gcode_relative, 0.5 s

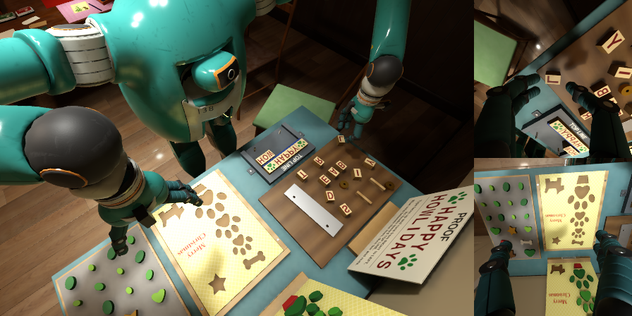R 372 -289 265, 0 0 -100, 0 100 0, 126, tips 0 -75 146, 12 74 147, -12 74 147. L 412 314 70, -1 0 -100, 76 -65 0, 40, tips 0 29 146, 12 -28 147, -12 -28 147. Base. Camera 557 -248 664, -43 32 -85, 63 78 -3

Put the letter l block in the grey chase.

T2 G91 G1 X0.2 Y0.5 Z-4.3 A0.0 B0.0 C0.0 S40.2
